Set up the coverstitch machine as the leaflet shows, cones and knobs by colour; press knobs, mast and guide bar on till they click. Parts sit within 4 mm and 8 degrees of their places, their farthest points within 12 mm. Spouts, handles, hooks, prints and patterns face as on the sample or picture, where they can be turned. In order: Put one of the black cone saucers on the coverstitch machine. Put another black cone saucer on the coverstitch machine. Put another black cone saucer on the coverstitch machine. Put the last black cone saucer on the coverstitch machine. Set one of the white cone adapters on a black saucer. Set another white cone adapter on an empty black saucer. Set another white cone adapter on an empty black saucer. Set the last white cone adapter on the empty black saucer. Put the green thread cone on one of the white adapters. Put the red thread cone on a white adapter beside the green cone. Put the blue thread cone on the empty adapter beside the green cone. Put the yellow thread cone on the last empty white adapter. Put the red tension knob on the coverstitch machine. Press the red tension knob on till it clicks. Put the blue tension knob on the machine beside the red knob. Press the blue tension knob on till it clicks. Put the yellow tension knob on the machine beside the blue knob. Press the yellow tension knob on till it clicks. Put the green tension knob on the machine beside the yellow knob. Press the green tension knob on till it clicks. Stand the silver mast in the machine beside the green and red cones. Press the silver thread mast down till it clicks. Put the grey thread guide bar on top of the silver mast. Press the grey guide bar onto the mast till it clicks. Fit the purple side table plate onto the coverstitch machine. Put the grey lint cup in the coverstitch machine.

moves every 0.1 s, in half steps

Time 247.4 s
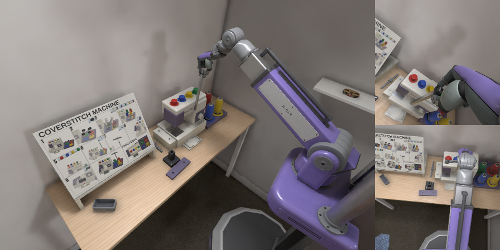C542 R525608468500600500432500574000t515540621i516561622m507532571r492528565l483531557e562569434

R556444591
R551452597
R543462603
R535474610
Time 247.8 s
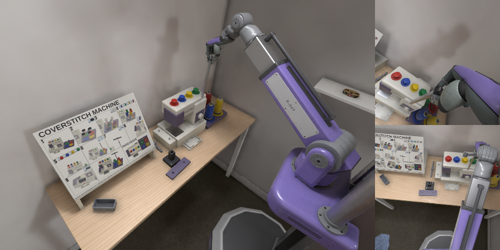C542 R534598487500600500433500574000t516540621i516561622m507532571r492529565l483531557e569560451

R528488613
R522504615
R515520613
R508534611
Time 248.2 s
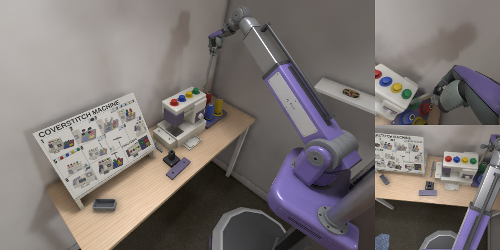C542 R539598509501600500433501574000t516540621i516561622m507532571r492529565l483531557e571559472

R500548604
R497560599
R492570593
R490574591
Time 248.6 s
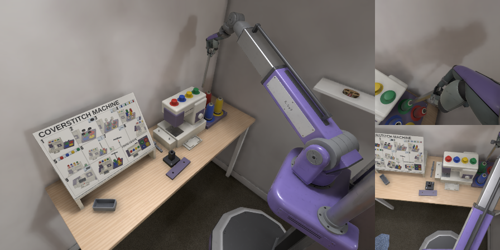C542 R538609529501600499433501574000t516540621i516561622m507532571r492529565l483531557e570568490

R488578588501498502500
R488578585
R487580581
R486580577
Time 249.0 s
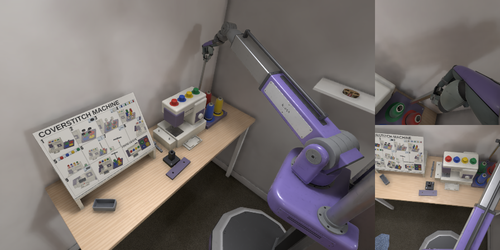C542 R536625547500600499432501574000t516540621i516561622m507532571r492529565l483531557e567580507

R488578563
R492568542
R495546519t502516493i502487497
hold
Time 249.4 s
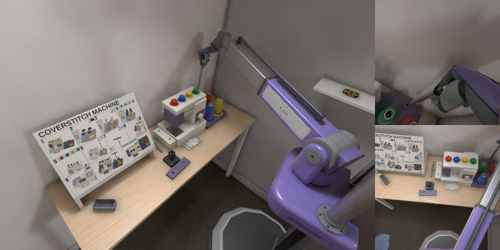C542 R534639557500600499432500574000t516540621i516561622m507532571r492529565l483531557e565592516

hold
hold
R500498497
hold
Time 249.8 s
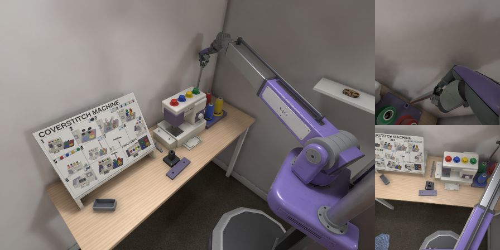C542 R533639557500600500432500574000t516539621i517561622m507532570r492529565l483531557e565593516

hold
R502496496
R501496494
hold
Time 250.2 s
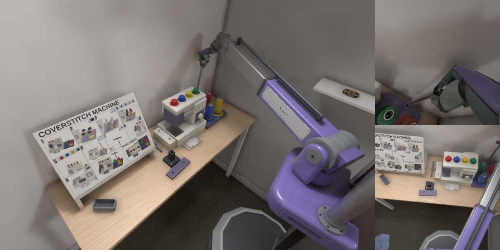C542 R533639556500600500432500574000t516539621i517561622m507532570r492529565l483531557e565593515

hold
hold
R502514499499500498500
R502532499
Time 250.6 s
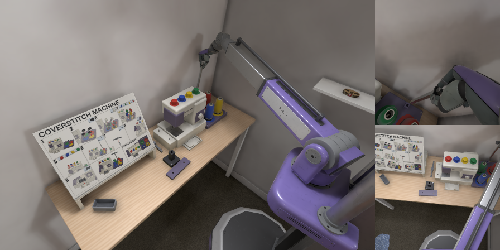C542 R533641556501600499432501574000t516539621i517561622m507532570r492529565l483531557e565593515

R502548499
R502552499500500497500
R502548499
R500538497
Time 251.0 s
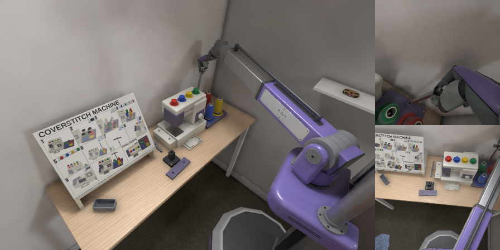C542 R533651556502600499432502574000t516539621i517561622m507532570r492529565l483531557e564602516

R502520496
hold
hold
hold
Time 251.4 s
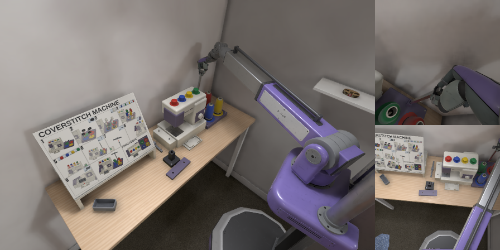C542 R533653556502600499432502574000t516539621i517561622m507532570r492529565l483531557e564604515

R500500500
R500504500
R499506498
R500504497
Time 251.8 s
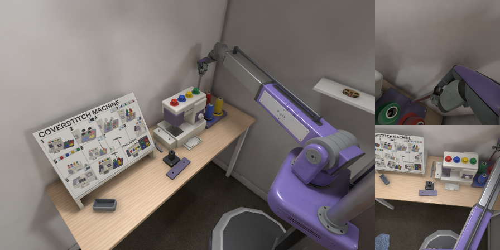C542 R533654556502600499432502574000t516539621i517561622m507532570r492529565l483531557e564605516

R500504497
R502506499
hold
hold
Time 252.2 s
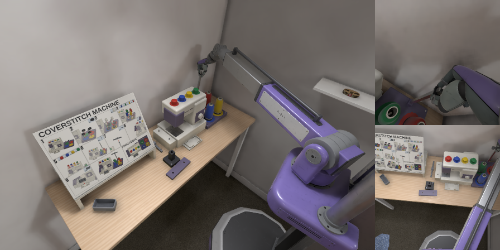C542 R533656556502600499432502574000t516539621i517561622m507532570r492529565l483531557e564607516

hold
R497504505500498500500
R491510512
R488518514501496502500t501517492i501488497
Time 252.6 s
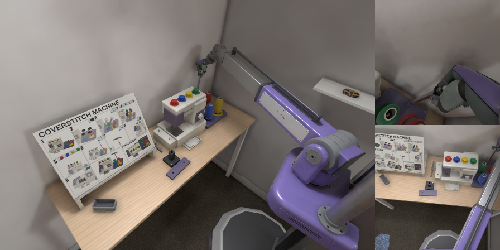C542 R532657558502600499432502573000t516539621i517561622m507532570r492529565l483531557e563608517

R490522510t501513495i501491498
R495524507t500505498i500497499r500500499l500500501
R498522501t501500500i501500500r500500501l500500501
R502514499t501500500i500501500r499500500l501500500
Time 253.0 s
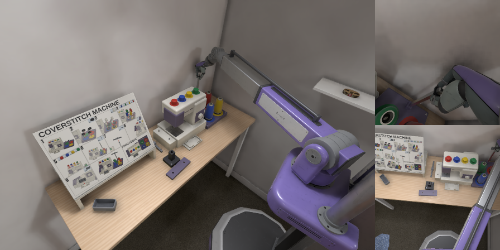C542 R531662559502600500431502572000t516537622i516562622m507532570r492529565l483531557e562612519

Rt501500500r500500499l501500500
R502498499t501500499i500501500r500500499
Rt500498499i500502500
Rt500492500i499506501m500500503r500500503l500500503
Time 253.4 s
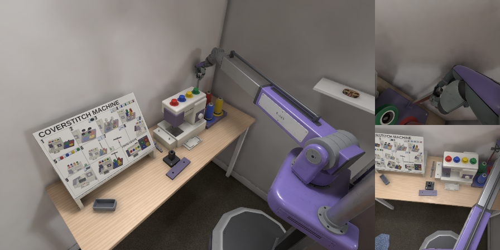C542 R531663559502600500431501572000t516535621i516564623m507532571r493529565l483531557e562613519

Rt499487500i499510501m500501507r499501507l499500508
Rt499490500i499507500m500500509r499501505l499500506
Ri499503500m499503510r499500503l499502507
Rm499502506r500501503l500501506
